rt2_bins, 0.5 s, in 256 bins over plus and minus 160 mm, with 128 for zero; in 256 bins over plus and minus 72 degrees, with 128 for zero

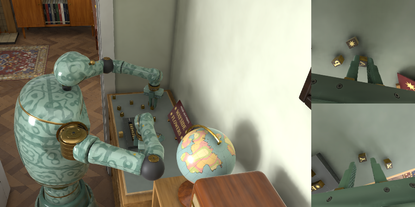R 398 -148 903, 0 0 -100, -31 -95 0, 35. L 592 264 882, -1 -1 -100, 77 -64 0, 19. Base. Camera 58 -1117 1941, 30 76 -58, 94 -33 5

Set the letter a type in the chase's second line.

0 128 128 128 128 128 128 174 109 98 158 128 127 137 237 128 128 128
